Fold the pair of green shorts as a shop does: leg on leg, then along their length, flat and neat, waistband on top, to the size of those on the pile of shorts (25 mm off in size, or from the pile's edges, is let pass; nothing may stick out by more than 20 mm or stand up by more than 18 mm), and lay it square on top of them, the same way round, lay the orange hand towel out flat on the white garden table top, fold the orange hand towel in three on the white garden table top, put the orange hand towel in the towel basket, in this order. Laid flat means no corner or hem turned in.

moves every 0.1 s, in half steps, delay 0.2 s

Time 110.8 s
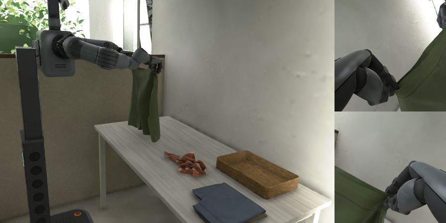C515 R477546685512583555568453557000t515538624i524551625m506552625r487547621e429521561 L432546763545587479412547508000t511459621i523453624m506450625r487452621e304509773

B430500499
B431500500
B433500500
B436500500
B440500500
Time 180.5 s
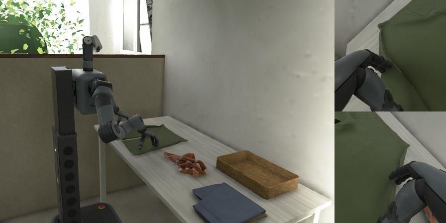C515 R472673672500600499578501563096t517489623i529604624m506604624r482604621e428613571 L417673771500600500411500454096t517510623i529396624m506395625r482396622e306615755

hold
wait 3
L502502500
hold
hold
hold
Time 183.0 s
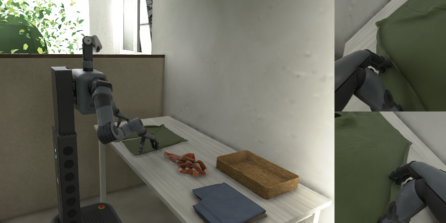C515 R472677672500600500578500563096t517489623i529604624m506604624r482604621e426615572 L417676771500600500411500454096t517510623i529396624m506395625r482396622e306617754

hold
R500504500 L500504500
L500506500
R500506500 L500506500
Rm500501501 L500506500
R500504500
hold
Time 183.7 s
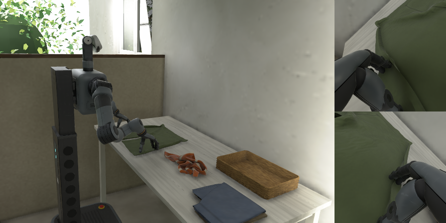C515 R472677672500600500578500563096t517489623i529604624m506604624r482604621e426615572 L417677771500600500411500454096t517510623i529396624m506395625r482396622e306617753

R500504500 L500504500
R502504498 L498506502
R505506493 L495506509i500501500
R507506489 L493504515
R509504487 L492504517
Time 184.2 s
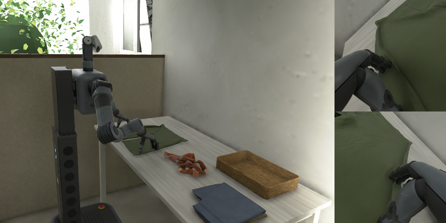C515 R472677672500600500578500563096t517489623i529604624m506605625r482604621e426615572 L417677772500600500411500454096t517510623i529396624m506395625r482396622e306617753

R509504487m500499499 L491504515
R509506489 L491504515i500499500
R509506489m500498499 L491506515
R507504489m500498500 L491506515m500501500
R509504487m500498501 L492506517
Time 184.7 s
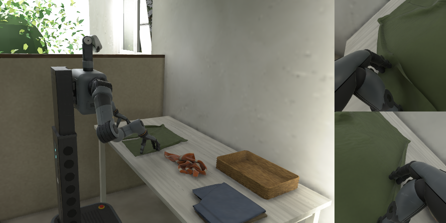C515 R475677669500600500578500563096t517489622i529604624m506606624r482604621e426612570 L414677776500600500411500454096t517510623i529396624m506395625r482396622e305614754

R509504489 L492506517
R507504489 L492506517
R507506487 L490506517m500502500
R507506491m500498501 L491506513
hold
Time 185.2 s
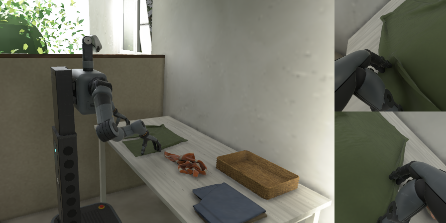C515 R477677666500600500578500563096t517489622i529604624m506605624r482604621e426610568 L412678780501600500411501454096t517510623i529396624m506395624r482396622e303612756

R502506498
Lm500502501
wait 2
Lt500501500m500503501
R502506498498500502500 L498506502500502502500
R502506498498498502500 L496506504500506502500
R502506498498496502500 L495506507498510502500
R502506496498496502500 L495506509498512502500t500499500
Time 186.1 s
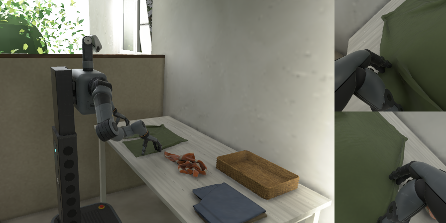C515 R477677665501600500578499563096t517489622i529604624m506605625r482604621e427609567 L411678781501600500411501455096t517511622i529396624m506395624r482396622e303611756

R502504496498496502500 L497506508500512502500
R502506498m500497501 L495506509500512502500
R502506498498496500500 L495506509498512502500
L495506509498512502500
R502506498498496502500 L495506509500512502500
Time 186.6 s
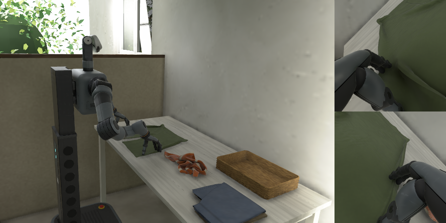C515 R478677665500600500575500566096t517489622i529604624m506605625r482604621e428607567 L410678783501600501406501465096t517511622i529396624m506396625r482396622e302605761

R502506498500496502500 L495506509500512502500
R502506496500496502500 L495506509498512502500
R502506496498496502500m500498500 L495506507498512502500
L497506506500510502500
hold
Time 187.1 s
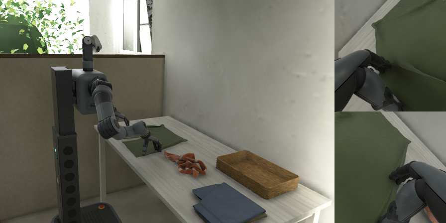C515 R478677664501600501572499569096t517489622i529604624m506604625r482604621e429605566 L409678785501600500403501477096t517510622i529396624m506395625r482396622e303598768

hold
L498506500m500503501
hold
hold
L498492500t500494501i499505501m500506500r500504499
L498478500t500488501i499511501m500511500r501510499
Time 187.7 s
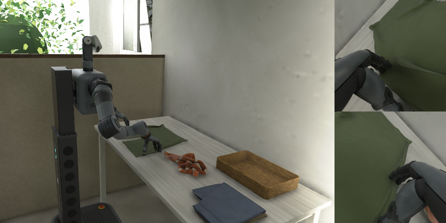C515 R478677664500600500571500570096t517489622i529604624m506605624r482604621e430604566 L409678786501600501402501482096t517510622i529396624m506395625r482396622e303595770

L502472500t500488501i499512500m500511499r501511500
L502474498i499510500m500511500r501512500
L497482492498496500500i499510499m500512500r501512500
L493492487498490500500i499511500m500512500r501512500
L484498475500488500500t500498498i499511500m500512500r501512500
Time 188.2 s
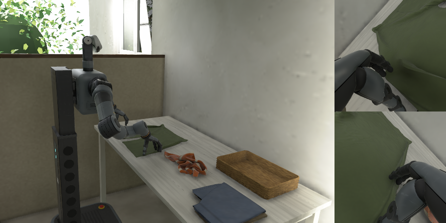C515 R478677664500600500571500570096t517489622i529604624m506604624r482604621e430604566 L409671785500600500402500481070t517497626i527410625m506410625r484410621e303590771

L477498466500488502500t500492499i500505500m500505500r500505500
L472498458500488502500t500489500i500505500m500505500r500505500
L474498458500488500500t500489500i500504500m500503500r500503500
Rm500498501 L479500466500486500500t500497500
L483502473500488500500t501486498i499511498m500506499
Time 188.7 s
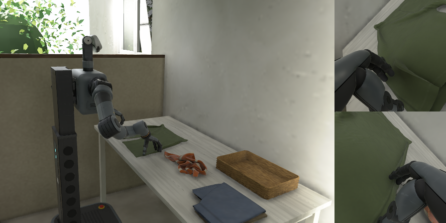C515 R478677664500600500571500570096t517489622i529604624m506604624r482604621e430604566 L403670777499600500405499470049t517488624i526422625m506423625r485423621e296594762

L491508485500492500500t500497500i500501500m500501500
L497516494t500490499i500504499m500503499
L500528500t499503501i500495501m500498501
L502532500m500498500
L502520500
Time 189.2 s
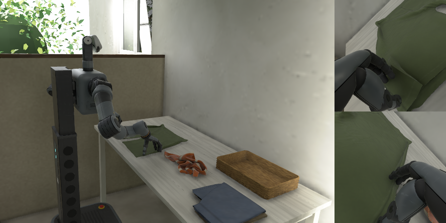C515 R478677664501600500571500570096t517489622i529604624m506604625r482604621e430604566 L400672772500600500407499463033t517478623i526429624m506427624r485424621e292598752

Lm500499500
L500502500
hold
Rm500498500
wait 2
L500504500
hold
L502506500
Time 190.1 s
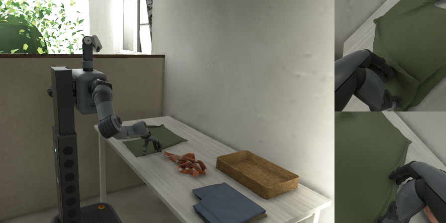C515 R478677664500600500571500570096t517489622i529604624m506604624r482604621e430604566 L400675772500600500407499463040t517481624i526425625m506425625r485424621e293601751

hold
L500506500
hold
Rm500498501 L500506498
hold
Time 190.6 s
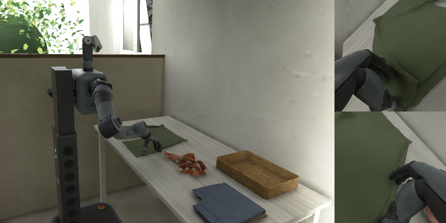C515 R478677664500600500571500570096t517489622i529604624m506604624r482604621e430604566 L400676772500600500407499463040t517481624i526425625m506425625r485425621e293601751

L502506500
hold
L500506500
hold
hold
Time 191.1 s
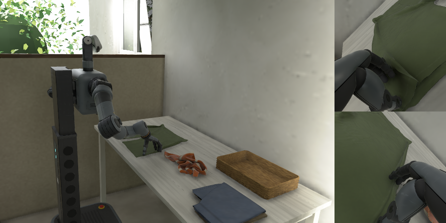C515 R478677664501600500571500570096t517489622i529604624m506604625r482604621e430604566 L400677772500600500407500463040t517482624i526425625m506425624r485425621e293602751

hold
L497506506
L493506513
L490506517t500500499
L490506519
L490504519
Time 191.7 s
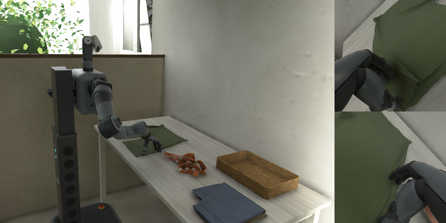C515 R478677664501600500571499570096t517489622i529604624m506605625r482604621e430604566 L399677773500600500407500463040t517482624i526425625m506425624r485424621e293601751

L490506517500498502500
L490506517
L488506519i500500499
Rm500498500 L490506519
L490506517t500500501
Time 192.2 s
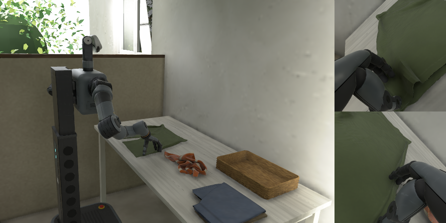C515 R478677664501600500571499570096t517489622i529604624m506605625r482604621e430604566 L396677778500600500407500463040t517481623i526425625m506425624r485425621e292598752

L493504511
Lm500499501
Li500499501
Lt500501500
L498502500
Rm500498501 L498480500
L500456500t499502500i500501500
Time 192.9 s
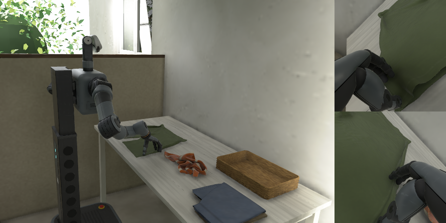C515 R478677664500600500571500570096t517489622i529604624m506605624r482604621e430604566 L395677780500600500407500462039t517481624i526425625m506425625r485424621e292596754

L504456500t500501500i500501500
L506470499
L516482502t500499500m500501499
L530488503
L547492504
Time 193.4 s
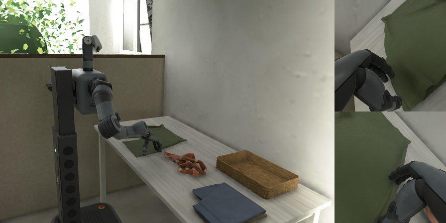C515 R478677664501600500571500570096t517489622i529604624m506605625r482604621e430604566 L395669781499600500407499462041t517482624i526425625m506424625r485425621e290590755

L561492504
L575492505
L585492506
L593494507
L599496509500502498500
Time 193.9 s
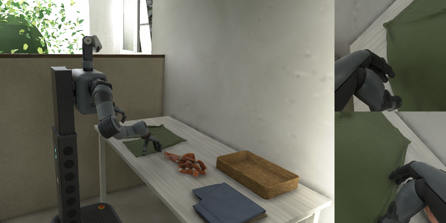C515 R478677664501600500571500570096t517489622i529604624m506605625r482604621e430604566 L409666782499600500407499462040t517481624i526425625m506425624r485425621e300597764

L601496509
L599498507
L593498507
L587498508500496498500
L585502508502492498500
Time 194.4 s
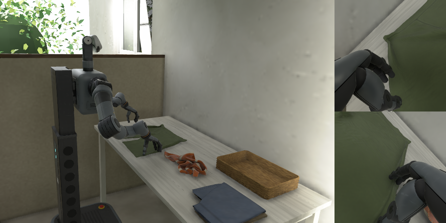C515 R478677664501600500571500570096t517489622i529604624m506604625r482604621e430604566 L436664784499600499407499463040t517481624i526425625m506425624r485425621e323611775

L585504506502490498500
L585506506502488496500
L585510506502488496500
L581512506502488496500
L575512509502488496500
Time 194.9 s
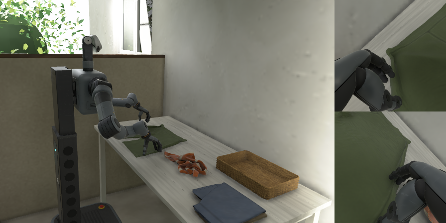C515 R478677664501600500571500570096t517489622i529604624m506604625r482604621e430604566 L459664787501600500410501456040t517481624i526425625m506425624r485425621e347620776

L565516510502488498500e565504488
L555518509504488498500e555500489
L545518510502490496500
L535522511502492496500
L525534512
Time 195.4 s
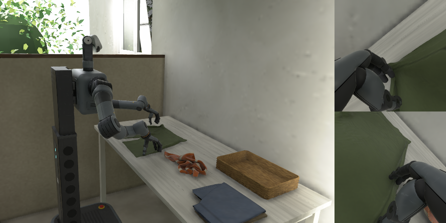C515 R478677664501600500571500570096t517489622i529604624m506604625r482604621e430604566 L479668789503600502416503446040t517481624i526425625m506425624r485425621e367622772

L517544510
L509532505
hold
Rm500499500
hold
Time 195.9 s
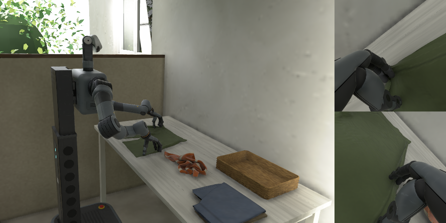C515 R478677664501600500571500570096t517489622i529604624m506604625r482604621e430604566 L486676792504600502418505443040t517481624i526425625m506425624r485425621e373623769

hold
L506504503
L511504507
L513504511
L513506511
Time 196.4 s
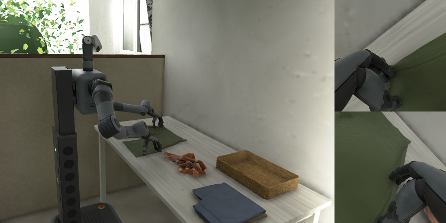C515 R478677664500600500571500570096t517489622i529604624m506605624r482604621e430604566 L486676792504600503418505443039t517481624i526425625m506425624r485425621e374623769

L513504511m500499501
L513504513
L515502515i500499500
L515502515
Rm500498501 L513504515
